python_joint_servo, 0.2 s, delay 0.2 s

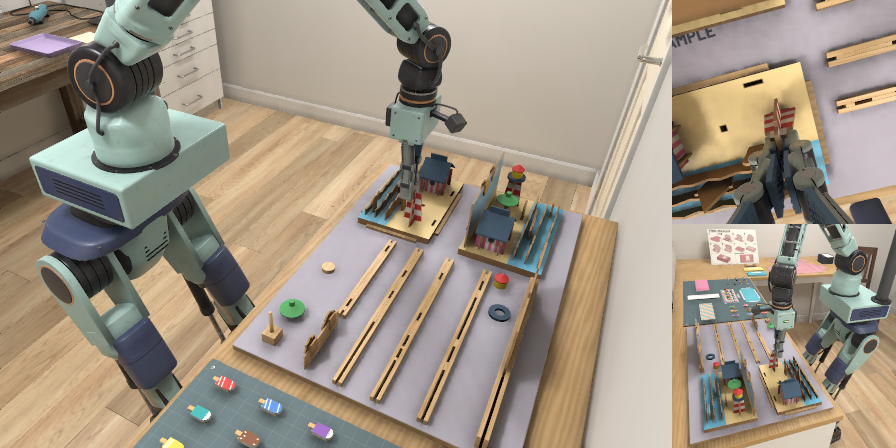R joints -7 39 33 104 -29 46 -125, 446 261 104, 0 0 -100, 1 -100 0, 2. Torso joints 374. Base. Camera 718 -564 662, -37 71 -60, 88 47 1
arm.servo_j([-0.122, 0.689, 0.579, 1.811, -0.511, 0.794, -2.184])
arm.gripper.move(0.002)
torso.move(0.374)
base.move(0.000, 0.000, 0.000)

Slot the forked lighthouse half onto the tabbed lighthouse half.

arm.servo_j([-0.130, 0.705, 0.568, 1.814, -0.524, 0.774, -2.174])
arm.gripper.move(0.000)
